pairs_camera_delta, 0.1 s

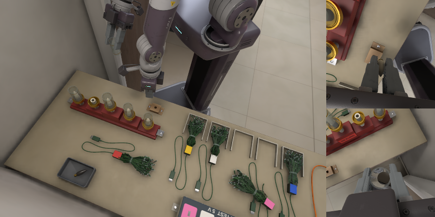R -188 -244 697, -36 77 52, -81 -53 24, 33. L -51 -62 716, -7 48 87, 10 -87 49, 14. Base. Camera 707, 6 -47 -88

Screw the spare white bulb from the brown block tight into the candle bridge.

R: position x=+0 y=+0 z=+0 rotation rx=+0.0 ry=+0.0 rz=+0.0 grip=-4 | L: position x=-44 y=-33 z=-8 rotation rx=+0.1 ry=+1.9 rz=+2.6 grip=-4 | base forward=+0 left=+0 turn_left=+0.0
